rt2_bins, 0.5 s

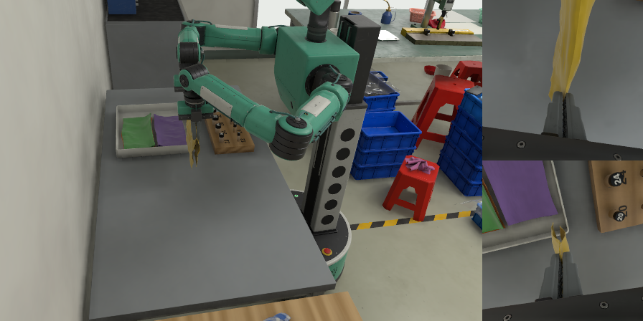R 534 49 198, -2 0 -100, -100 8 2, 3. L 545 248 196, -3 -1 -100, -100 7 3, 2. Base. Camera 742 1439 938, -24 -79 -57, -97 25 6

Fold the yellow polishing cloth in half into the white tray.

0 136 63 127 127 133 133 255 133 64 128 128 132 131 250 128 128 128
